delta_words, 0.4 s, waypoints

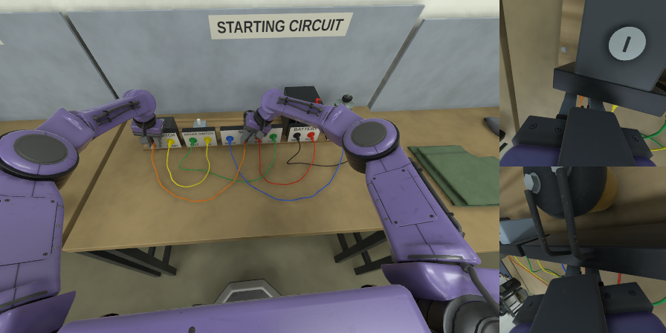R -18 545 553, -48 87 7, 88 48 6, 13. L -389 544 526, -21 98 8, 98 20 7, 24. Base. Head -5 53. Camera 1487, 0 80 60, 100 0 0

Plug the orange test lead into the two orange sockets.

R up 1 near 1 tipaway 0 open 11 L up 1 cw 1 B500500500 E500500
